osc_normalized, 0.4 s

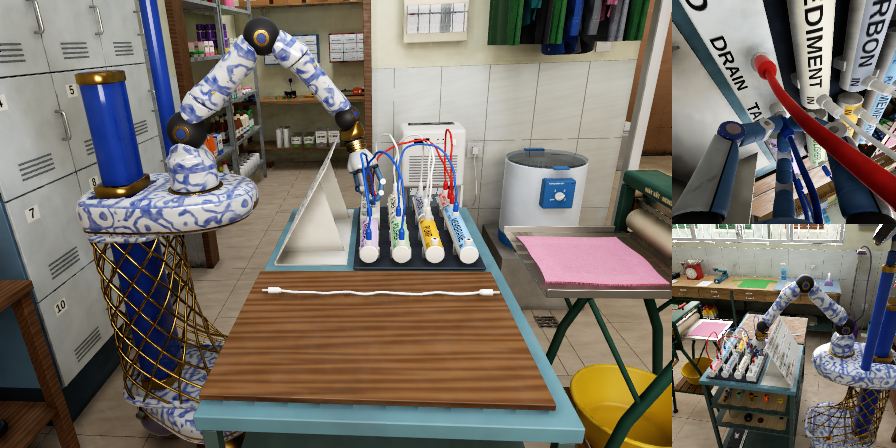R 586 33 901, 28 -24 -93, 66 -66 37, 9, tips 0 -10 145, 11 7 146, -12 7 145. Base. Camera 598 -1277 1345, -9 92 -37, 100 8 -4

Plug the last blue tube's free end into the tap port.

[0.004, 0.000, -0.059, 0.000, 0.000, 0.000, 0.83, 0.000, 0.000, 0.000, 0.000, 0.000, 0.000, 0.000, 0.000, 0.000, 0.000, 0.000, 0.000]
